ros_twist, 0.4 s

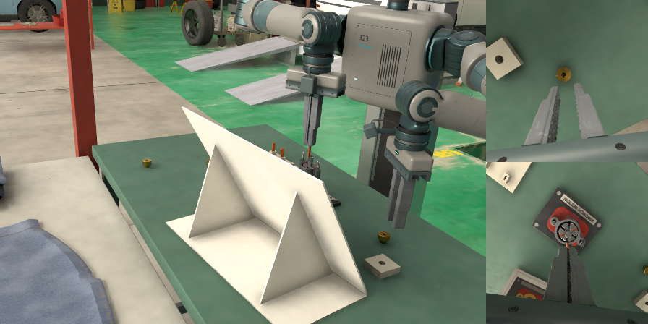R 625 117 162, 0 0 -100, -17 99 0, 2. L 635 366 57, 0 0 -100, -66 -75 0, 22. Camera 1553 751 564, -68 -62 -39, -69 73 5

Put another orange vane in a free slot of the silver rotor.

right_twist: {linear: {x: -0.001, y: 0.000, z: -0.026}, angular: {x: 0.00, y: 0.00, z: 0.02}}
right_gripper: {position: 0.000}
left_twist: {linear: {x: 0.000, y: 0.001, z: 0.000}, angular: {x: 0.00, y: 0.00, z: 0.00}}
left_gripper: {position: 0.022}
